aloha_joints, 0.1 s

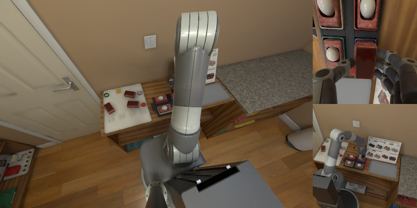R joints 16 27 -13 113 -4 48 -44, 500 -227 99, 0 0 -100, 100 -6 0, 49, tips 0 -37 176, 30 36 178, 0 36 178, -30 36 178. Torso joints 793. Base. Camera 6 132 789, 51 -19 -84, -34 -94 0
[0.288, 0.473, -0.225, 1.965, -0.061, 0.838, -0.767, 0.32, 0.000, -0.037, 0.176, 0.030, 0.036, 0.178, 0.000, 0.036, 0.178, -0.030, 0.036, 0.178, 0.793, 0.000, 0.000, 0.000]

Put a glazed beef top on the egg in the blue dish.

[0.288, 0.474, -0.224, 1.967, -0.061, 0.834, -0.769, 0.23, 0.000, -0.030, 0.174, 0.030, 0.031, 0.177, 0.000, 0.032, 0.177, -0.030, 0.031, 0.177, 0.793, 0.000, 0.000, 0.001]
